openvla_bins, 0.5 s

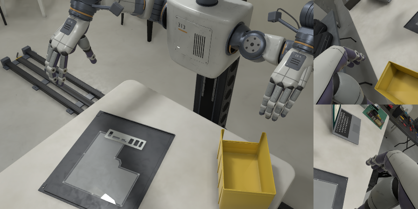R -211 -90 856, 1 71 70, -63 55 -55, 96, tips 15 -12 123, 21 106 124, 4 106 125, -13 107 122, -28 104 102. L 305 -14 839, 1 71 70, 63 -55 55, 96, tips 15 12 123, 21 -106 124, 4 -106 125, -13 -107 122, -28 -104 102. Camera 959, -1 -71 -70

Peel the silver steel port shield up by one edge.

128 128 128 128 128 128 197 128 128 128 124 128 128 130 79 98 130 75 102 133 84 125 128 128 128 128 128 128 255 128 128 128 128 128 128 128 128 128 128 128 128 128 128 128
